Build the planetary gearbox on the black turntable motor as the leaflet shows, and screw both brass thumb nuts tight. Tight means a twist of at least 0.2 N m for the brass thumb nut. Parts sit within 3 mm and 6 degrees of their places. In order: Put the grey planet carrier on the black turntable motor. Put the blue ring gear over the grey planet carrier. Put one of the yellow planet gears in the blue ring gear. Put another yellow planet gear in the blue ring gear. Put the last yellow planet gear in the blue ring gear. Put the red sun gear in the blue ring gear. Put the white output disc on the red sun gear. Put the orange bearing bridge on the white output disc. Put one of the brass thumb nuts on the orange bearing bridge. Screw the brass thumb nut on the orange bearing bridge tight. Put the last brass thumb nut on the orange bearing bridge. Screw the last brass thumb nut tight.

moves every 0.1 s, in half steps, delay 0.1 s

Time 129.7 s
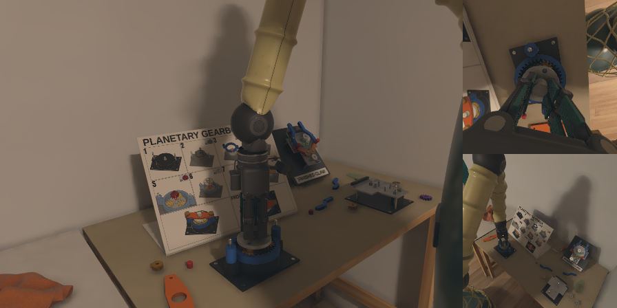C515 R512583413501600500513500401025e553412416

hold
hold
hold
hold
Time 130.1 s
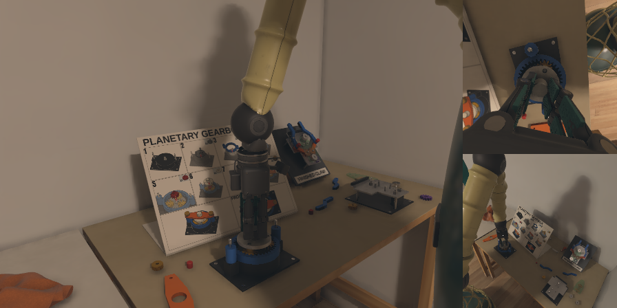C515 R512583413500600500513500401025e553412416

R500502500
hold
hold
R500500500
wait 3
R500500500500500500515
R500500500500500500510
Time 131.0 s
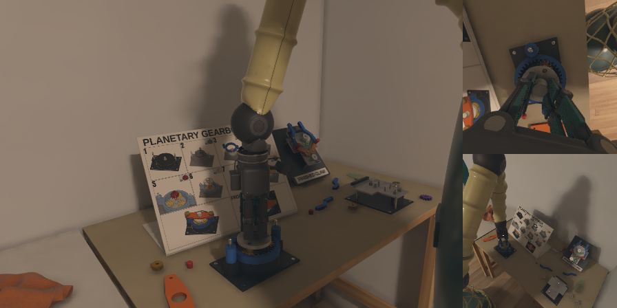C515 R512583413500600500513500401025e553412416

hold
hold
hold
hold
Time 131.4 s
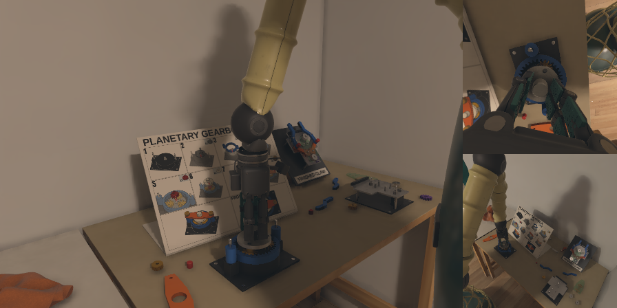C515 R512583413500600500513500401035e553412416

R500486500
R498470496500502500500
R491450489500510500500
R479440483501520502527
